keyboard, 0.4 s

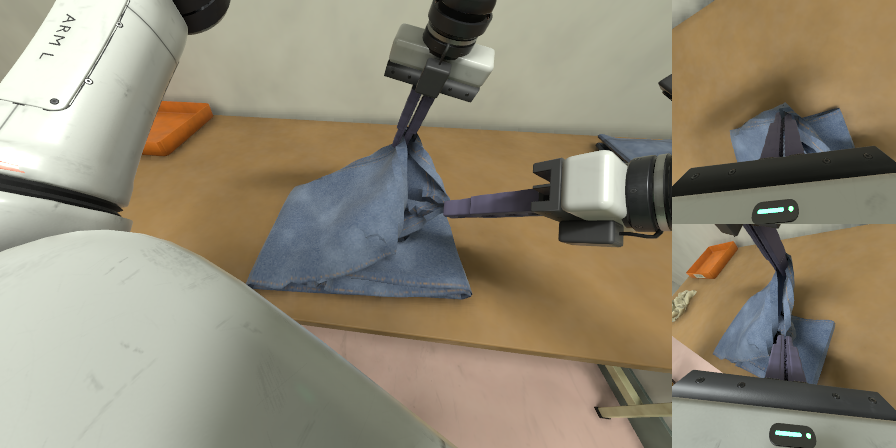R 182 239 245, -47 67 58, 87 44 20, 2. L 127 215 414, -8 95 31, 94 18 -29, 4. Base. Head 35 48. Camera 1183, 0 74 67, 100 0 0

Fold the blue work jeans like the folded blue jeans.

R> d15 f33 s3 k7 e7 j5 x2 L> d23 f33 s2 k2 q1 j4 x4
